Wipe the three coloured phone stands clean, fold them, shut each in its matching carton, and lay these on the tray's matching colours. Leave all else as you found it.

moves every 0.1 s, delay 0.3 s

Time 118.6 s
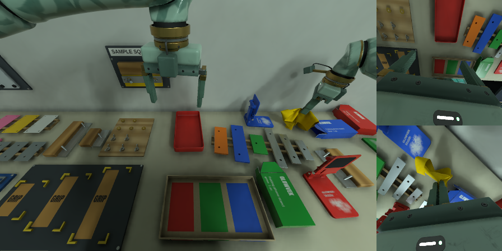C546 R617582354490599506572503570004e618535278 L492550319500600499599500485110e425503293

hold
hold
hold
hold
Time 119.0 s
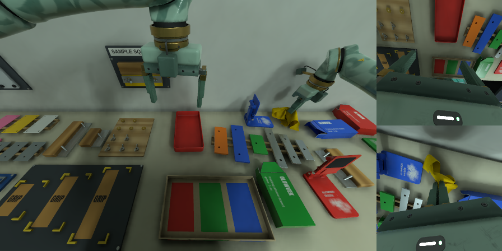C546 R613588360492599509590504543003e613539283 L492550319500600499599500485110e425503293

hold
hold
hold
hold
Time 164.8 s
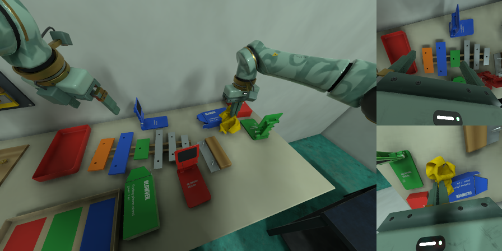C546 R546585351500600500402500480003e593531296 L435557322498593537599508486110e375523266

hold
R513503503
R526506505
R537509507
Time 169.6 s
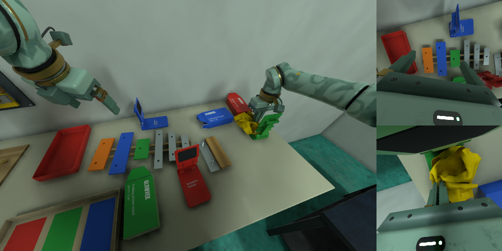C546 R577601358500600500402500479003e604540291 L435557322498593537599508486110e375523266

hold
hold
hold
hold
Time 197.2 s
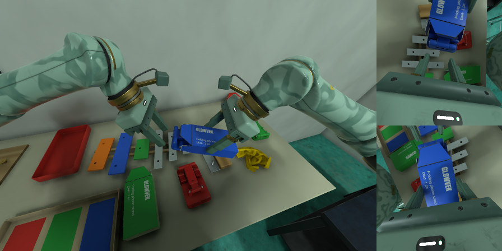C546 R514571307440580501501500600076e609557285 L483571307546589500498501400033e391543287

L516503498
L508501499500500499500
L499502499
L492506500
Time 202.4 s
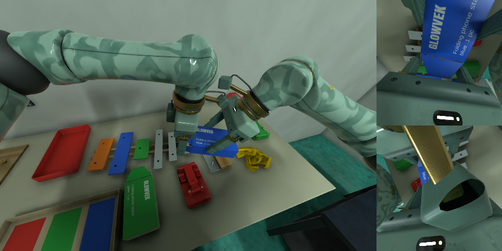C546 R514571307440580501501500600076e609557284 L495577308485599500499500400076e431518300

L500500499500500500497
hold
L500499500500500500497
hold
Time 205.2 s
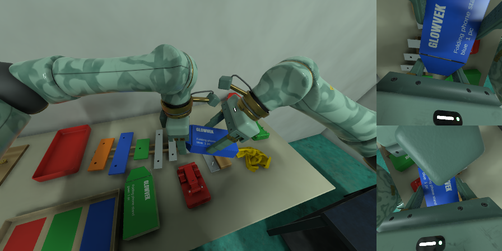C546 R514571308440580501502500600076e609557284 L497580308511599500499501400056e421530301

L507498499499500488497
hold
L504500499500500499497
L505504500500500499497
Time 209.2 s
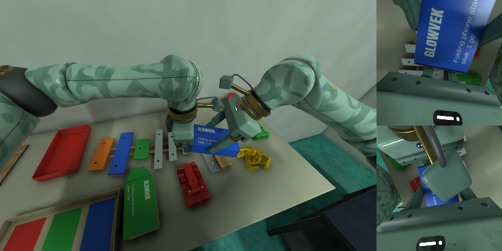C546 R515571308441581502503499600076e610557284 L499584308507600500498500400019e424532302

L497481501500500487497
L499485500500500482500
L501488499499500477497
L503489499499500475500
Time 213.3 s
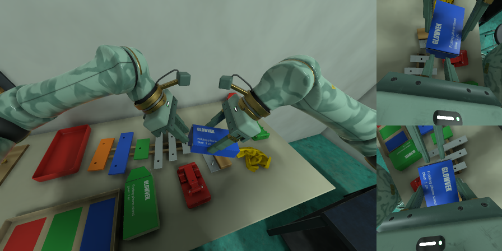C546 R515571308441581502502499600076e610557284 L498572309549587500498501400040e403544295

hold
hold
hold
B495504505
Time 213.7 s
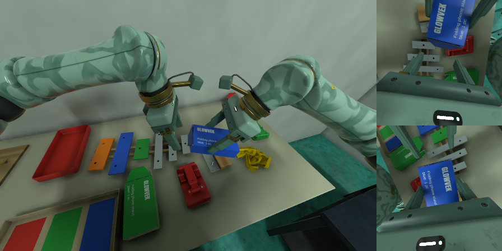C546 R515571308441581502502499600076e609557284 L493572309524597500498501400074e409532297

B487511515
B478519526
B471526534
B465531541
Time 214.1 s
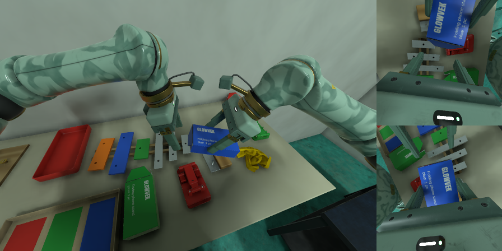C546 R515571308441581502502500600076e609557284 L493572309523597500498500400074e409531297

B461534545
B459535547
B459534546
L500500499 B463531542
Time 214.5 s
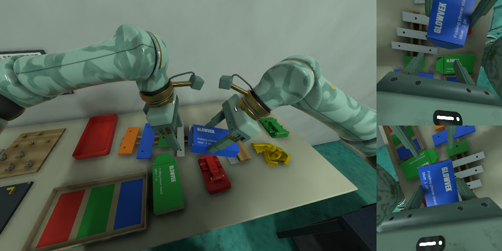C546 R515571308441581502502500600076e609557284 L493572309523597500498501400074e409531297

B468527536
B476521528
B484514519
B493506509
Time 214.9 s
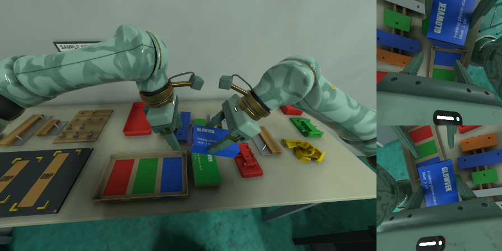C546 R515571308441581502502499600076e610557285 L493572309524597500498501400074e410532298

hold
hold
hold
hold
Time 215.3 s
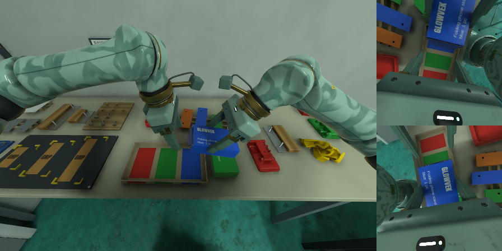C546 R515571308441581502502499600076e610557285 L493572309524597500498501400074e410532298

hold
hold
R496503497500487498500 L483500499500500502500
R492508495501474497500 L463500497500500504500
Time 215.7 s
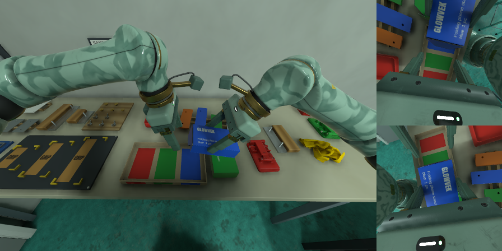C546 R515571308441581502502499600076e610557284 L493572309524597500498501400074e410531298

R489510495501467496500 L448501497500500506500
R490511495502465495500 L442501497500500507500
R491511495503464495500 L440501496500500508500
R491512495503463496500 L438501496500500508500
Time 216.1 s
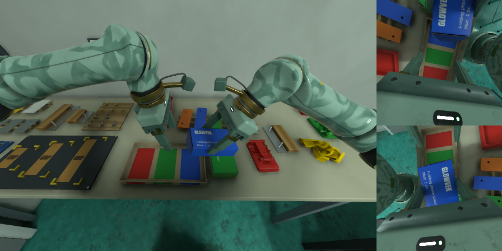C546 R513573307444582491483499599076e606556287 L485573308521598500498501400074e403531295

R491511496504462496500 L438501496500500508500
R492511497505462497500 L440501496499500508500
R492511498505463497500 L448501496499500507500
R493511498505464498500 L460500497500500506500
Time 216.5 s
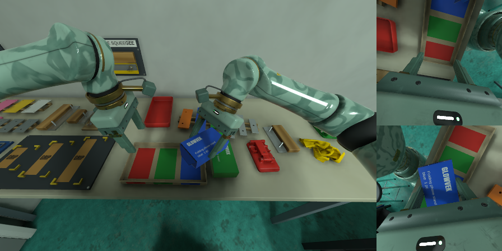C546 R509578305462586466434500575076e594550295 L460573307511599501498501400074e387530282

R493509499505467499500 L477500498
R494507500504472500500
R497504500503483500500
hold
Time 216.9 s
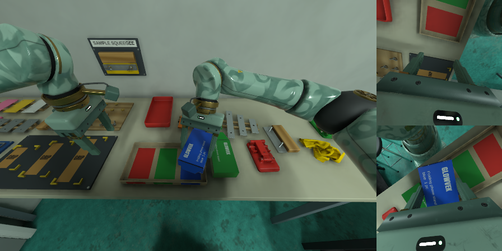C546 R506584304488590457404500528076e579542301 L438574306502600500498500400074e376531269

hold
hold
R499500501508499505500
R498502502514498508500
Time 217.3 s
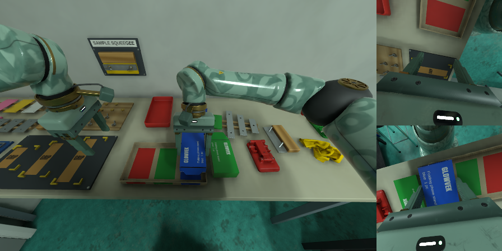C546 R504586304500591459400500501076e572538303 L436574306500600500498500400074e375531268

R499507501512499507500 L500499499
R500511499507500504500
R500510497503500502500
R501506493
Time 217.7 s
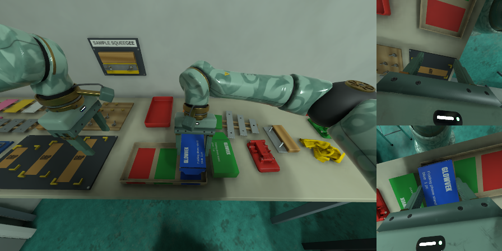C546 R503587305494595470400494500076e576539302 L436574306500600500498500400074e375531268

R503503490
R503501490
R502501491498500499500
R501502493497500499500
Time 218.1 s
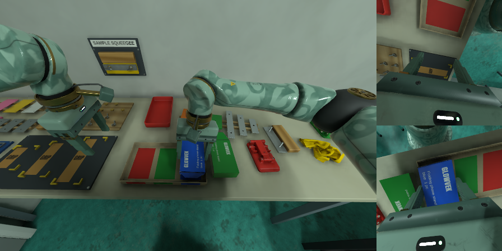C546 R504591303491597476400490499076e579542301 L436574306500600500498500400074e375531268

R500505496495500498500
R500506498494500496500
R500506500494500496500
R499506501494501496500
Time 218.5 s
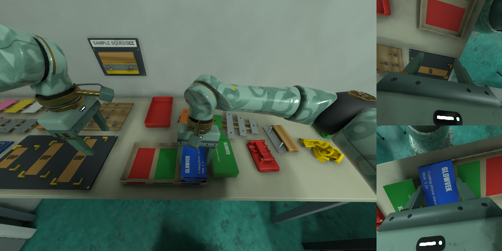C546 R504592300491596474400491499076e580543301 L436574306500600500498500400074e375531268

R499506500494501496500
R499506500494500497500
hold
R500501499499500499500
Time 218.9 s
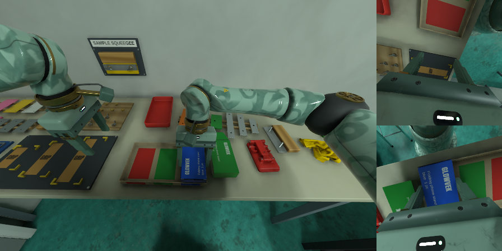C546 R504595300497593464400497501076e576544302 L436574306500600500498500400074e375531268

R500500499
R500500499501500500500
hold
R500500499500500500510
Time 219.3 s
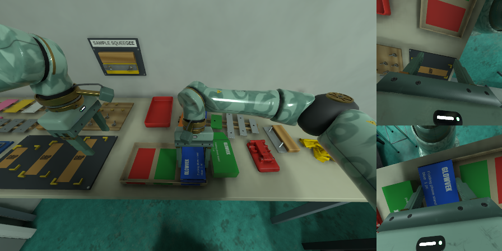C546 R504597300500591459400500501076e573545302 L436574306500600500498500400074e375531268

R500501499500500500508
hold
hold
hold
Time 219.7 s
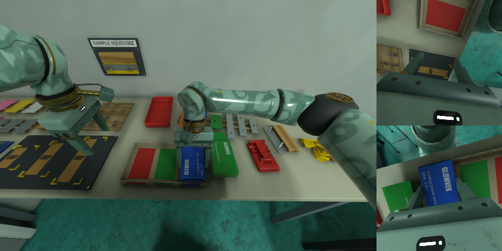C546 R504597300500591459400500501084e573545302 L436574306500600500498500400074e375531268

hold
R507482502501509500500 L519501507500491498516
R516467505501519500500 L538503516500482495500
R535471510502528500500 L552504521501476494500
R551483513502535499504 L558505524502472492500
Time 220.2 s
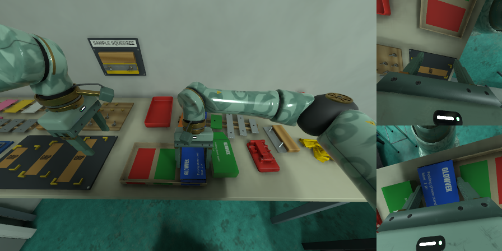C546 R504597300500591459400500501084e573545302 L436574306500600500498500400074e375531268

R559492515501538499500 L562505524503470492500
R560497517501539498500 L562505523504470492500
R561500517502539497500 L563506519505470492500e542500529
R562500517502538497500 L564506513506470493500e545497526
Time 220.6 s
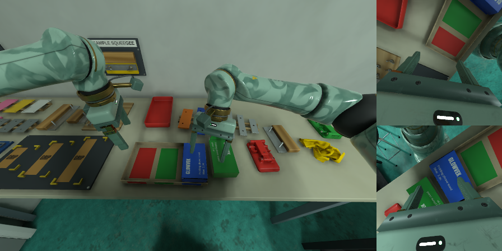C546 R518586304485592465408500539088e593543296 L456576314508600503531500405090e386529282

R562500517501538498500 L565505505507470493500e551492523
R563500517501538498500 L564504499508470494500e554486518
R563500517500538497500 L562505492508470495500e562484514
R563499517500538496500 L561505486508470495500e567481508
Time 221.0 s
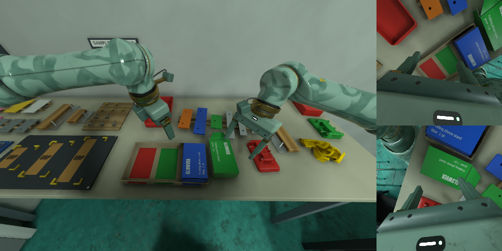C546 R544586311471594481446500584088e618545279 L483579323514598514570501428090e405528295

R564500517500538496500 L560507483508470496500
R565500517500538497500 L557510483508472497500
R565500516499538497500 L545516486507478498500
R565500516499538497500 L530520490505484499500
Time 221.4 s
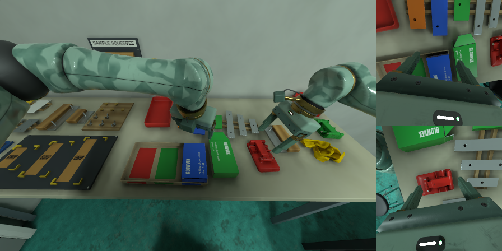C546 R571585319468595500501501600088e630544261 L509581320510595531594501466090e432520301

R564500516499538496500 L514514495503492499500
R564500515498538497500 L504505498501498499500
R565500515498538497500
R565500515498538497500
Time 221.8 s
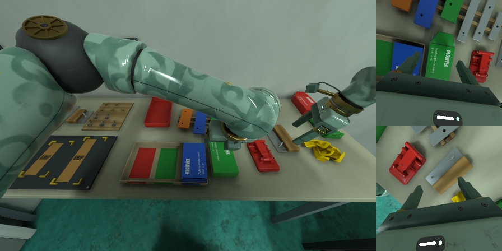C546 R600585327476596515556501583088e635543250 L529587315499591541600501500090e460516298

R565502515498539498500
R562505514498537498500
R549512511498529498500
R533518507499521498500
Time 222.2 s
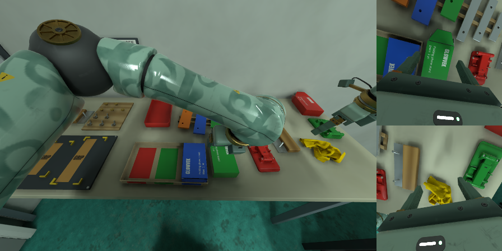C546 R628586334490597522592501538088e635543250 L530589314499591542600500501090e461517297

R517514504500511498500
R505504502500503499500
R499499501
hold
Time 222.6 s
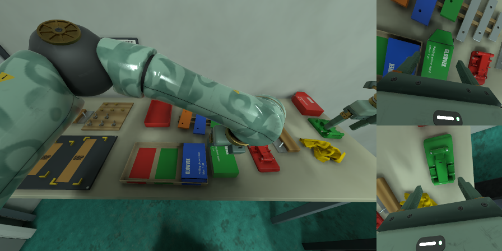C546 R650591338500598521600501494088e632545257 L530589314499591542600500501090e461517297

hold
R499500500
R498500500
R498500501
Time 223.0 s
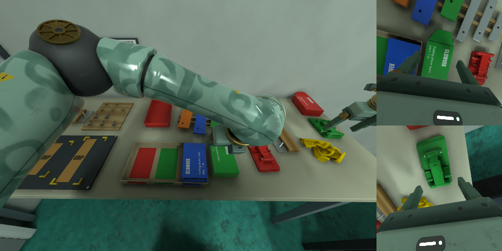C546 R652592339502598520600500491088e632545258 L530589314499591542600500501090e461517297

hold
hold
hold
R500507499 L500507496
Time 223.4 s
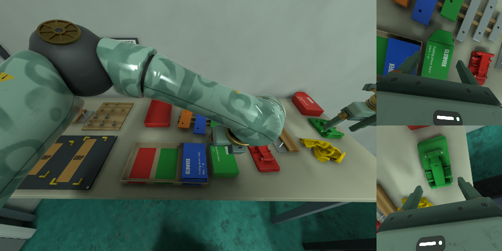C546 R651592339502598520600500491088e632545258 L530589314499591542600500501090e461517297

R500514499 L500515494500501500500
R501517499500499500500 L500518495
R500515499 L500516497
R500514499 L499515499
R499513499 L499513500
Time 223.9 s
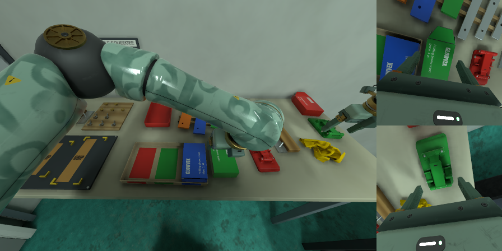C546 R651595339502598520600500491088e631546258 L530592313499591542600500501090e462519298

R499508499 L500508500
hold
hold
R500500500500500500460 L500500499500500500482
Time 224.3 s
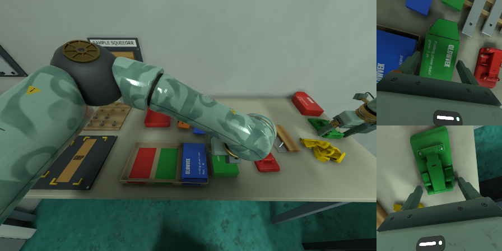C546 R651602339502598520600500492088e631549258 L530599313499591542600500500090e463522298

R500500500500500500460
R500500500500500500460
R500500499500500500490
R500500499500500500490
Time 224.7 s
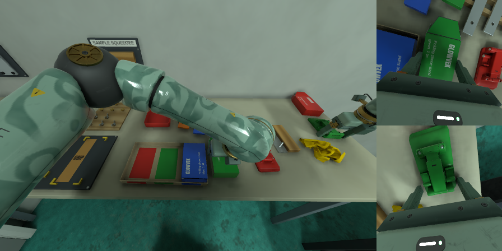C546 R651603339501598521600500492074e631549258 L530600313499591542600500500078e463523299

R500499499500500499490
hold
hold
hold
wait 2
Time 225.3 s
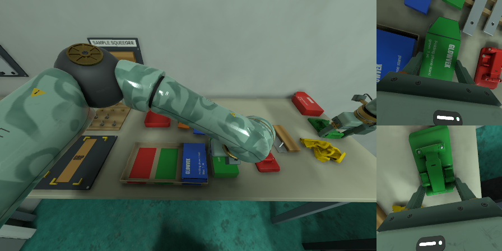C546 R651603339502598520600500492073e631549258 L530600313500591542600500500077e463523298

hold
R501499499
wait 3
R496481499500498500500 L499482499
R489464497500494501500e503484495 L499465499501502500500
R471460493500485501500 L497455499502515500500e477482501
R454466490499476501500 L493455499504528500500
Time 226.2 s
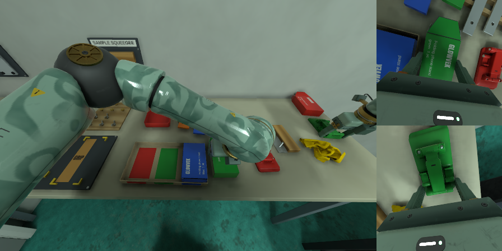C546 R651603339502598520600500492073e631549258 L530600313499591542600500500077e463523298

R445476488498472501500 L483460500505534499500
R442481487498471501500 L474466499505536498500
R440484485498472501500 L466476497504537498500
R439486485498472501500 L460485497504537498500
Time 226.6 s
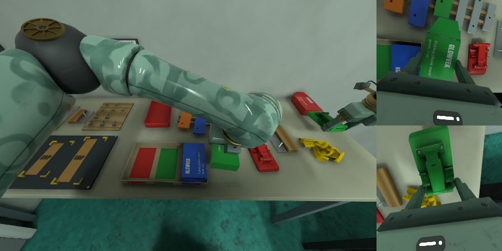C546 R640589336497598520599500513073e633544254 L529583313509589544598500479077e454516299

R440487486498471502500 L457493496503536497500
R440486486498471501500 L455498495503536497500
R440486485498472501500 L455500494502537496500
R440486485499472501500e492493518 L455501493501536496500
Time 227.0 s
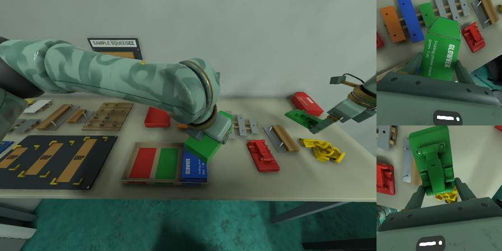C546 R618582331491598515588501548073e634542252 L517572312532586539577500436077e424522300

R441486485499471500500 L459500493501533496500
R441486485499471500500 L466500494500528497500
R441486485498471500500 L480501496500516498500
R442486485498471500500
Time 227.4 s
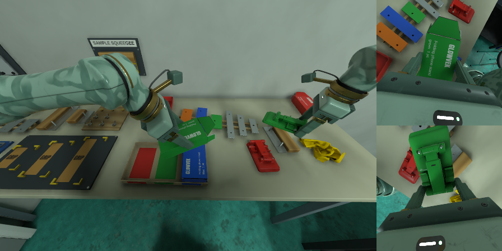C546 R590576323486599506555503583073e632540258 L496571309555582515526500403077e395538290

R442486484499472500500 L499500499500501500500
R443486485499473500500
R448487487499475499500
R457490489499479500500
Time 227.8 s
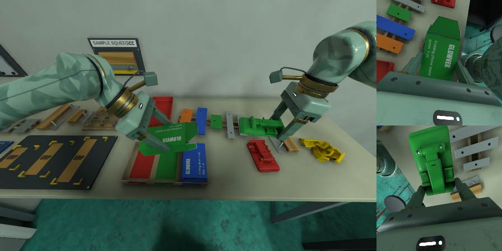C546 R565571317487599498515504599073e624537271 L487571308561580501500501400077e387543283

R476494493500488501500
R492498497
hold
R500499500
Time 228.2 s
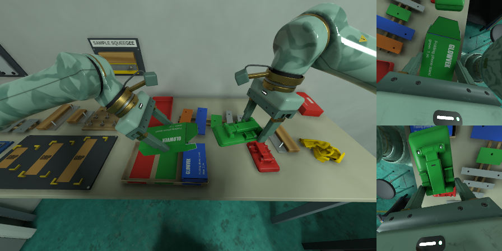C546 R544566311491599492478506597073e611533285 L487571308560580500499501400077e387543283

hold
hold
R491499502500498500500
R481499504500496499500
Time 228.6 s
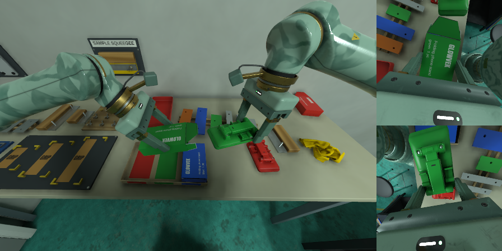C546 R542566310490599492475505597073e610533286 L487571308560580500500501400077e387543283

R478500504
R481501503
R486502506501501501500
R491501509501504501500
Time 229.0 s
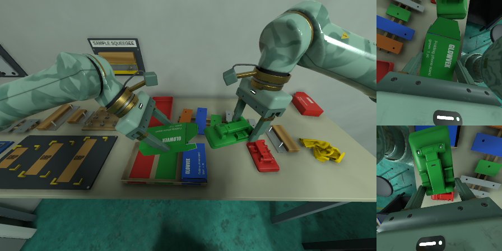C546 R538566311491599492473506596073e606532288 L487571308560580500500501400077e387543283

R494500503502510500500
R495500495503515500500
R496500487504516501500
R497499484503515501500
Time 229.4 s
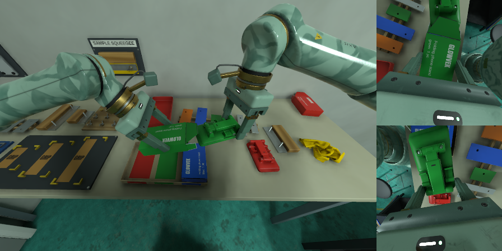C546 R532566314491599492474505597073e601532292 L487571308560580500500501400077e387543283

R497499484501509500500
R496500487500503500500
R493502493
R489502499
